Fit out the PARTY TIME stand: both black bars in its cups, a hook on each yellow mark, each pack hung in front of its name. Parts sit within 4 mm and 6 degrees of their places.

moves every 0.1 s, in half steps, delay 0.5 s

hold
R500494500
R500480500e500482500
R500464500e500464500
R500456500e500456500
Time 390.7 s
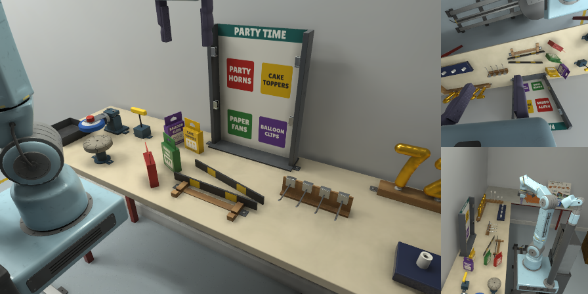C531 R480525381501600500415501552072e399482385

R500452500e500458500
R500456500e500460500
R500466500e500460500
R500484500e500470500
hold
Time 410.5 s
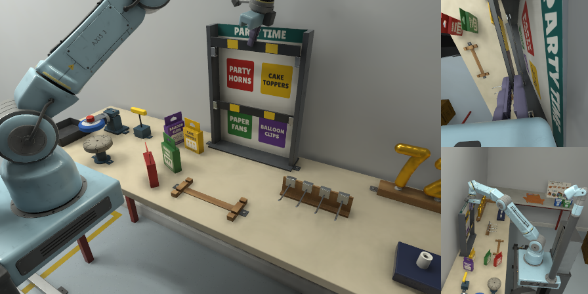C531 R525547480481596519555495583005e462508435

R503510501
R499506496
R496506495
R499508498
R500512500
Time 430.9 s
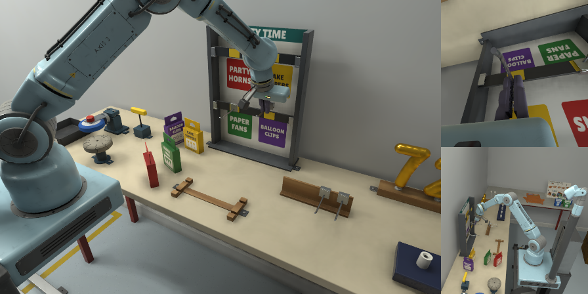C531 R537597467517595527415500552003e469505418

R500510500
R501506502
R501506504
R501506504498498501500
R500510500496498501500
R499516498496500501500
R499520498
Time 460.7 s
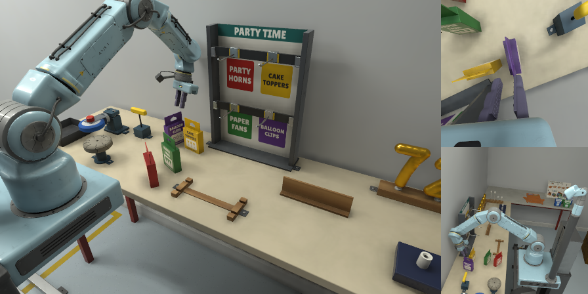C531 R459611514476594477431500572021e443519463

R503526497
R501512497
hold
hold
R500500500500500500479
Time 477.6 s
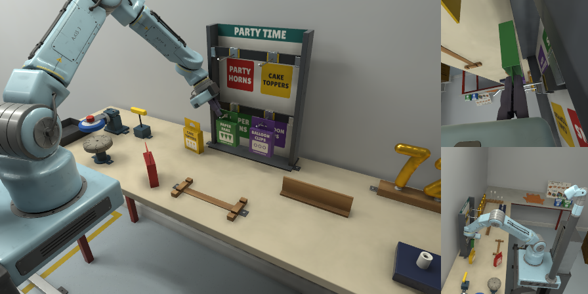C531 R501607484551581471555495584001e421512469

R482476520
R472466521
R465468509
R465478485
R458488462501504502503
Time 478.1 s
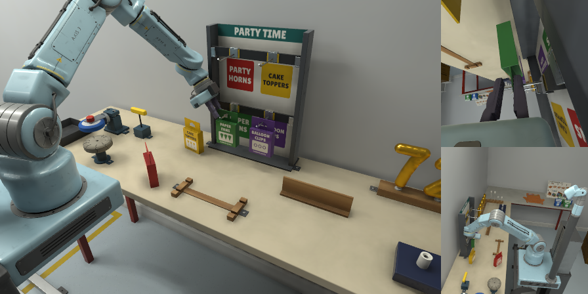C531 R501606485551581471555495584018e421511468

R444492442501510504503e472460470
R434496431504518505500e475456467
R428502427506526511500e478458465
R423506426507532512500e482462464
R424508428509532512500
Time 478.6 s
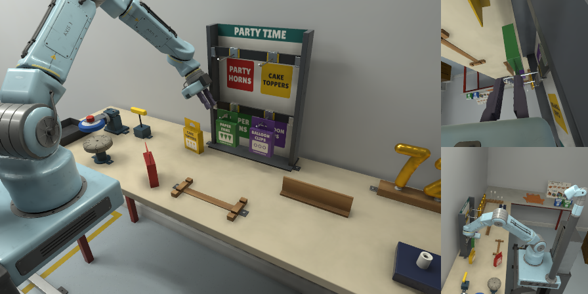C531 R492599485551581471555495584018e413504465

R424508428509532512500
R421508427511534511500
R423506431511534511500
R423506431511534511500
R431516436510530509500
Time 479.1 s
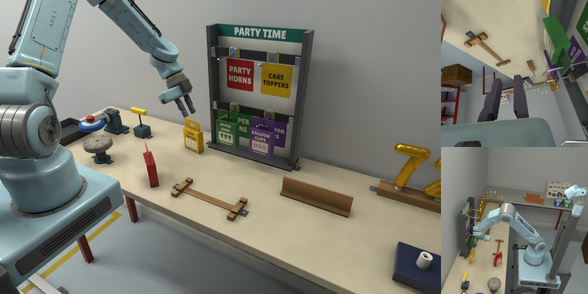C531 R474599466538586466571496570021e407493455

R447528449509522507500
R465538470506514504500
R484540485503508503500
R494532496
hold
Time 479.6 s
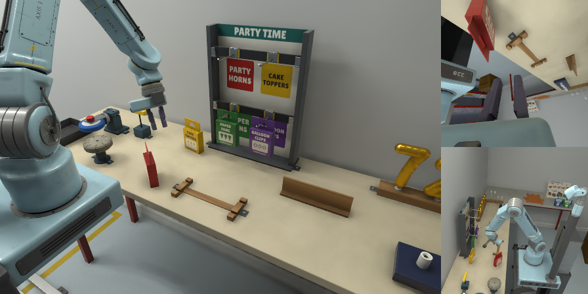C531 R453602446518592466590499544021e405485444

R500502500
R500500500
hold
hold
hold
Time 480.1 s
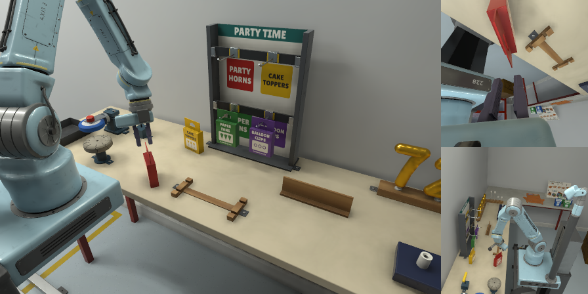C531 R446611440512594469594500535021e408488448

hold
R501514502
R499528503
R499540503
R498544501
R497538499
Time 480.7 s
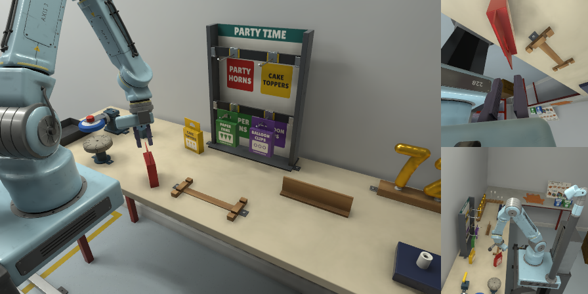C531 R446611440512594469593500536021e409488448

R496526500
R496512500
hold
hold
R499500498500500500479
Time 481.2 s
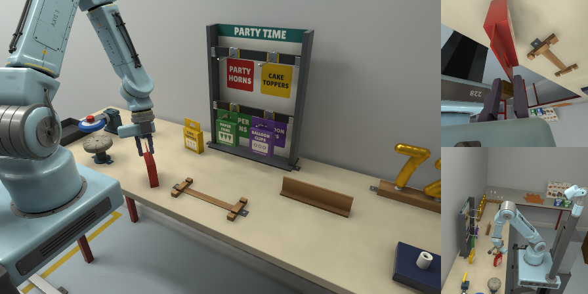C531 R446621441512594468594500535021e413496457

hold
R500500500
hold
hold
hold
hold
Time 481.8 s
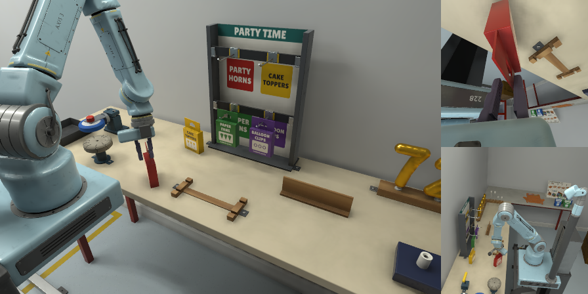C531 R445622441512594469593500536014e413497458

hold
R500480500
R501456502
R505438502500498500500e477452449
R516432503500494500500e479450439
R538430509500488500500e488456440
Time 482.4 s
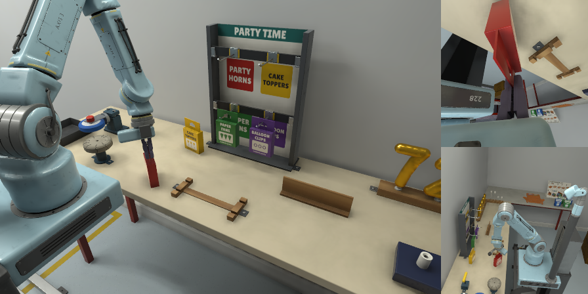C531 R446622441512594469593500536001e413497458

R557426515500480500500e498462443
R570426516499476498500e506468447
R573430518499474498500
R575428519500474500500
R575426519500474500500
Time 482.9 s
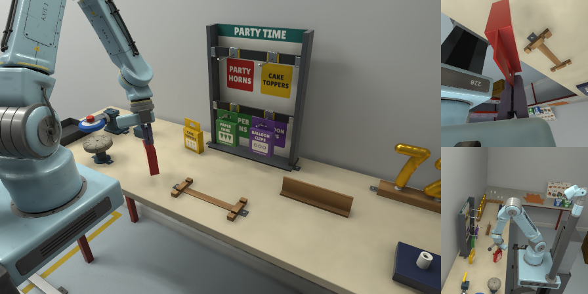C531 R449606442513594470592500540001e408485444

R573428519499474498500
R574426521499474498500
R573428519500474500500
R575426519500474500500
R573428519499474498500
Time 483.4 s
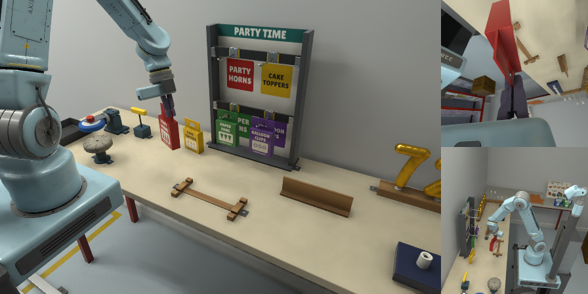C531 R469586447520594474579500561001e411478431

R574430521499474498500
R569440525500478500500
R563454532502484499500
R546478536502490499500
R530496534
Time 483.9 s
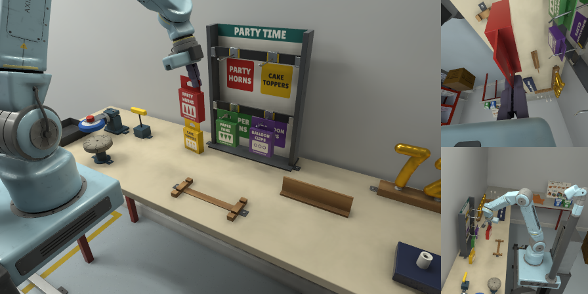C531 R489565452527594479562500578001e416477425

R516502520
hold
hold
hold
hold
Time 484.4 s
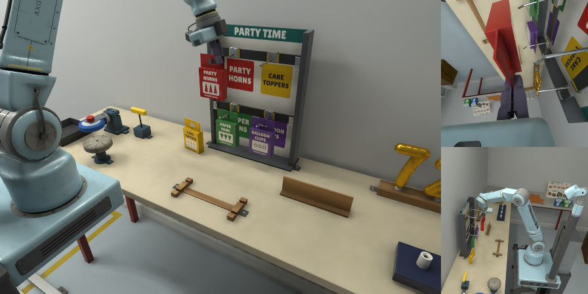C531 R504555460530594483551499586001e423480429

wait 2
R507502512
R514502525
R515506529
R515510524
R516512526
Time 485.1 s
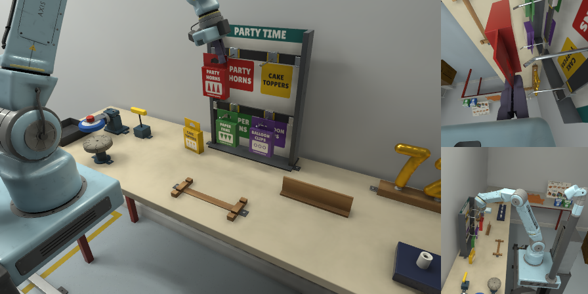C531 R504555461530594483551499586001e423481430

R519510529
R520506531
R521502533
R517504528
R511508519
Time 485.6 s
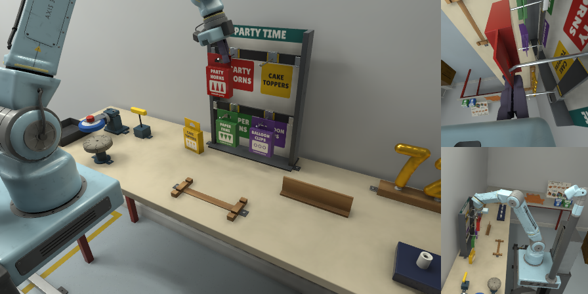C531 R508557468530594483551499586001e427485436

R505504509
hold
hold
hold
hold
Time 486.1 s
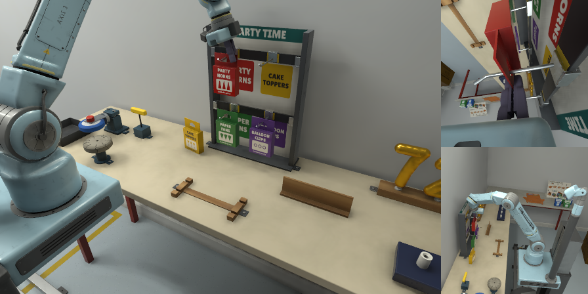C531 R513559476530594483551499586001e431490441

hold
hold
R500502500500500500512
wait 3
R504492500
R513480500
R518472496
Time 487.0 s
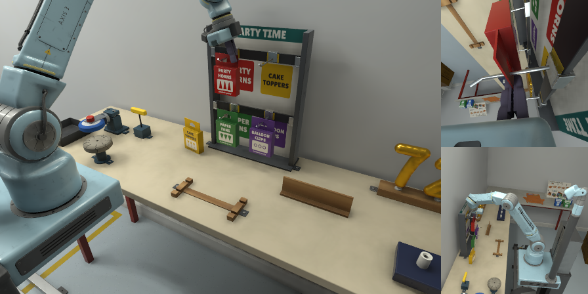C531 R513559476530594483551499586007e432490442

R517466487
R505468474
R489478459
R469490452501502502503
R453496456501502502503
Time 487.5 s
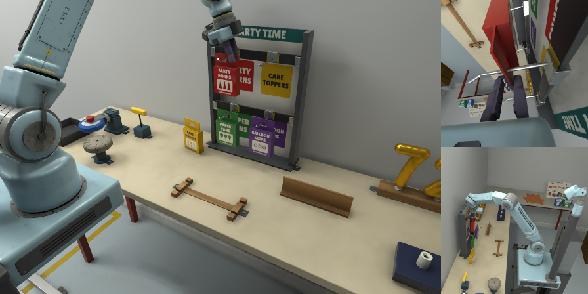C531 R514556476530594483551499586018e433491441

R434502467501504504500
R418510480505508507500
R414522494505510507500
R421536506503510507500
R436554522503508507500
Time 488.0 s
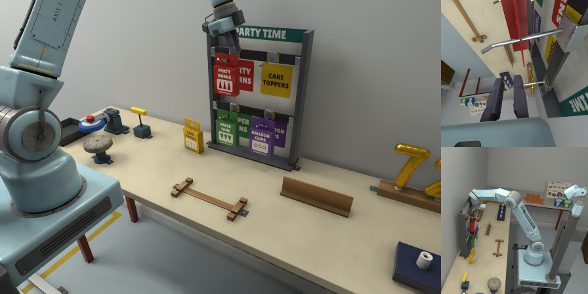C531 R512551467529594484552499585021e427484433

R450574538505508507500
R464584546505508507500
R477586551504506505500
R485588552504506505500
R488588554
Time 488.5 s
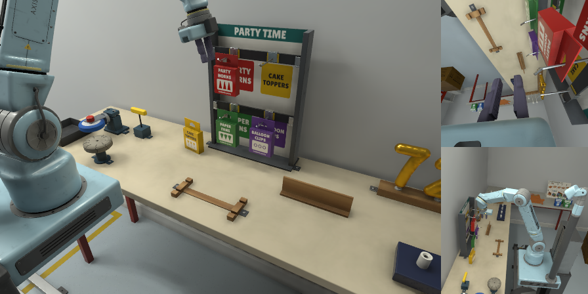C531 R491557464523596485558499581021e418478428

R491588555501504504500
R491586555504504505500
R492588548503504503500
R493586539503504501500
R495576526503502501500
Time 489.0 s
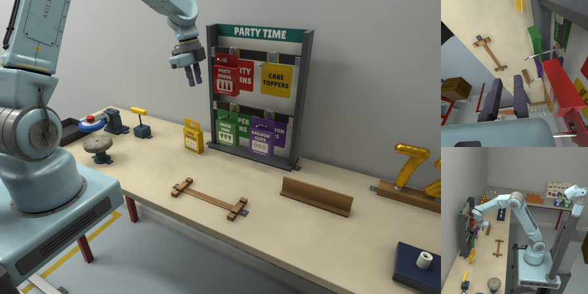C531 R483580477517598487563499577021e421487443

R498558511
R501534502
R500516500
R500504500
hold
